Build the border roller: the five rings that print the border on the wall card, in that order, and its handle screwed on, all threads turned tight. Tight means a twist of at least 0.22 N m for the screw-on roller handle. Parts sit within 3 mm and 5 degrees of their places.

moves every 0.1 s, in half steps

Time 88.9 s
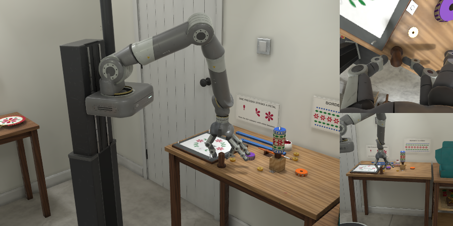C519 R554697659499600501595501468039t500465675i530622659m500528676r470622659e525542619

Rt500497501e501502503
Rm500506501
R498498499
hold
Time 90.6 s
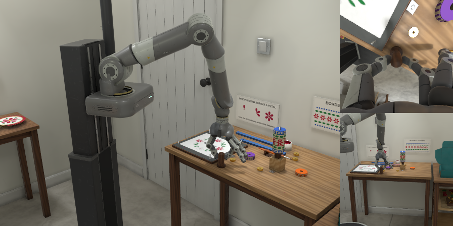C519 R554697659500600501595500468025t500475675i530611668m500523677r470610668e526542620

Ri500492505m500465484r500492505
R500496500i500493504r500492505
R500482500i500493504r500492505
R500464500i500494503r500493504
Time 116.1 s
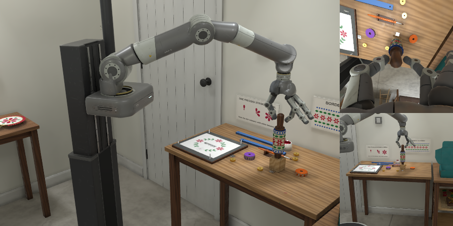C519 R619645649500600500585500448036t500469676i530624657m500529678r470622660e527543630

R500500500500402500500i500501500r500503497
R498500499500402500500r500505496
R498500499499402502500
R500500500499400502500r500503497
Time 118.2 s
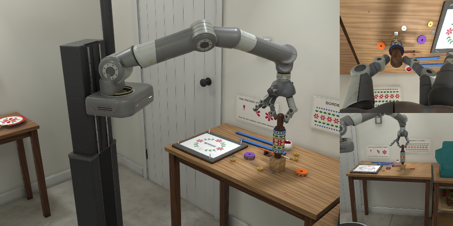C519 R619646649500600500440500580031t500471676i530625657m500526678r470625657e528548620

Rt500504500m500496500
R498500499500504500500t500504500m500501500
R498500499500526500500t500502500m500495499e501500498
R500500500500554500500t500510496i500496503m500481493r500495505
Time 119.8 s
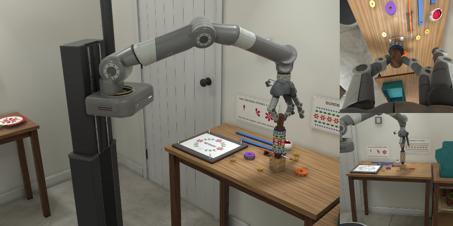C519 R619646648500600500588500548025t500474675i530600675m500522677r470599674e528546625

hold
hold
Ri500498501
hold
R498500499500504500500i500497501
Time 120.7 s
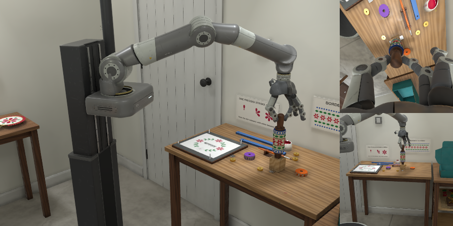C519 R619646649500600500597500526025t500475675i530596676m500522677r470595676e528545627

R500500500500598500500
R500500500500598500500
R500500500500598500500e499496511
R500500500500598500500
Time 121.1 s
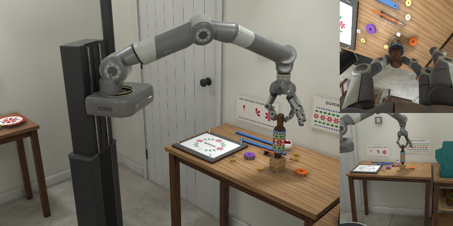C519 R619646649500600500583500444025t500475675i530594677m500522677r470595676e528543630

R500500500500600500500
R500500500500600500500
R500500500500598500500
R500500500500598500500
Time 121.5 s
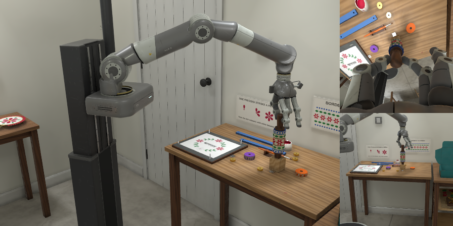C519 R619646648500600500521500402025t500475675i530594677m500522677r470595676e527543634

R500500500500598500500e498498512
R500500500500598500500
R500500500500600500500
R500500500500600500500
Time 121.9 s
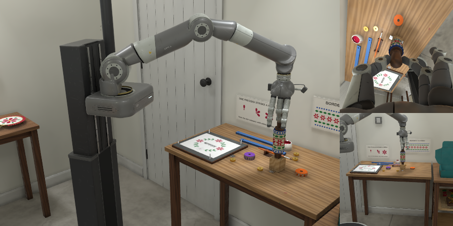C519 R619646648500600500447500415025t500475675i530594677m500522677r470595676e527542638

R500500500500598500500
R500500500500596500500
R500500500500586500500
R500500500500570500500
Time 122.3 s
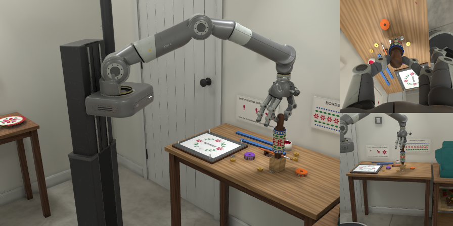C519 R619646649500600500404500472025t500475675i530594677m500522677r470595676e527542643

R500500500500540500500
hold
hold
Rt500517494m500474490
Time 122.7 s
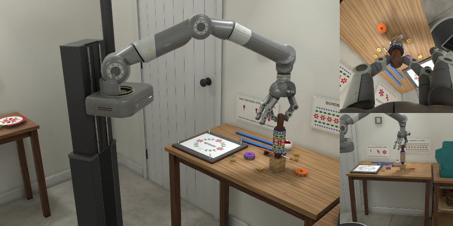C519 R619646649500600500401500489025t500475675i530594677m500522677r470595676e526542644

Rt500506498m500491497
R500500500500498500500t500499500m500501500
R500500500500492500500t500498500m500502500
R500500500500466500500t500497500m500502500e500498487
R498500499500438500500t500497500
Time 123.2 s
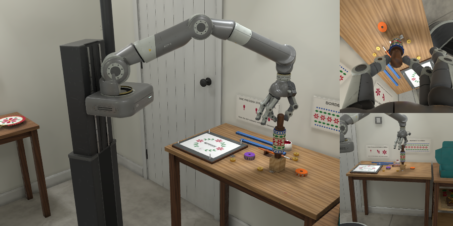C519 R619646649500600500403500477030t500472675i530594677m500526678r470595676e527542643

R499500497500416500500m500501500
R500500500500402500500t500499500
R500500500500398500500i500513493m500502500r500512494
R500500500500400500500t500499500i500517491m500502500r500520489
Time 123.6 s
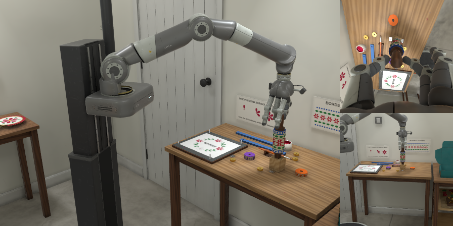C519 R619646649500600500434500425033t500470675i530594677m500527678r470595676e527542639

R500500500500400500500i500517490r500520488
R499500502502398501500i500516489m500501500r500516489e500504473
R500500500502398501500i500514490r500511492
R501498498501398498500i500511492m500501500r500508494
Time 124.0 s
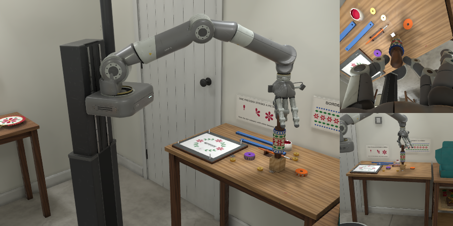C519 R619646648500600500516500401035t500470675i530618663m500528678r470620661e528543634

R500498500501398498500i500506495
R497498501500400500500r500502498
R500500500500400500500i500502498e504510475
R501500498500402500500
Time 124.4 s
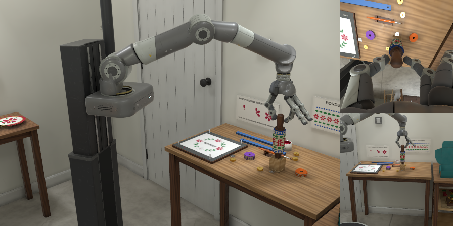C519 R619646649500600500582500442036t500470675i530622660m500529678r470624658e528543629

R501500498500404500500i500504496
R499500502500404500500
R499500502499404502500
R498500499499404502500i500504496
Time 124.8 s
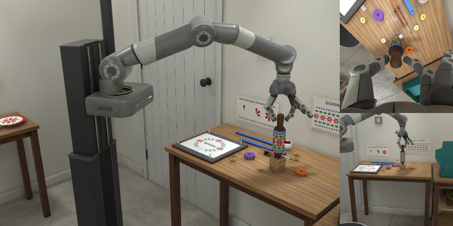C519 R619646649500600500599500514036t500470675i530622660m500529678r470624657e528545627

R499500497500402500500i500503497e501508480
R499500497500402500500
R500500500502404501500
R502500501500404500500
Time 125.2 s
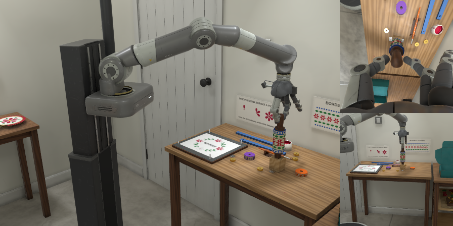C519 R619646648500600500569500572036t500470675i530621660m500529678r470624657e528547623

R500500500500404500500i500503497
R498500499500404500500
R500500500500404500500
R500500500500406500500i500503497e502510488
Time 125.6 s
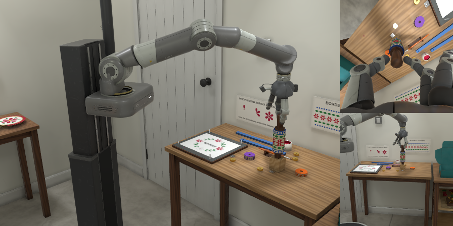C519 R619646648500600500492500600036t500470675i530620661m500529678r470624657e528548621

R500500500500416500500
R500500500500436500500i500503497
R500498500500468500500i500503497
R500500500500492500500i500503497
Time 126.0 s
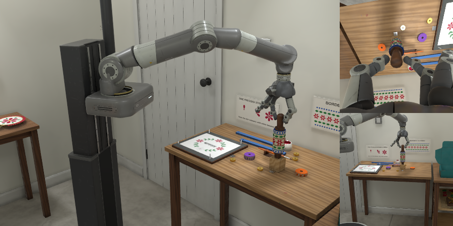C519 R619646648500600500448500585036t500470675i530618662m500529678r470624657e529549619

R500500500i500507494
hold
Rt500504500i500507494m500494500
Rm500490500
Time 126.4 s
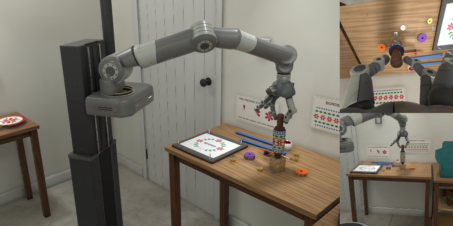C519 R619646649500600500447500585035t500470675i530624658m500528678r470624657e529549619

R500500500500502500500m500495500
Rt500500501m500501500
R501500498500514500500t500506498i500499501m500490496r500498502
R501500498500542500500t500515495i500495504m500476490r500494505
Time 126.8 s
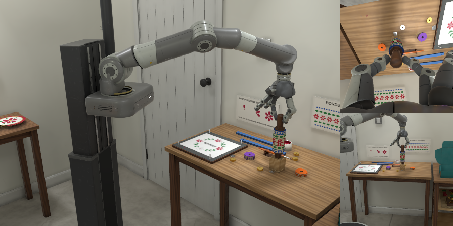C519 R619646649500600500449500586030t500472676i530625657m500525678r470624657e529549620

R500500500500570500500t500523491i500491507m500464484r500493506
R500500500500592500500i500492507r500492506e498478535
R498500499500602500500t500522491i500492506r500492506e496468559
R500500500498604499500i500492506r500492506e494472564
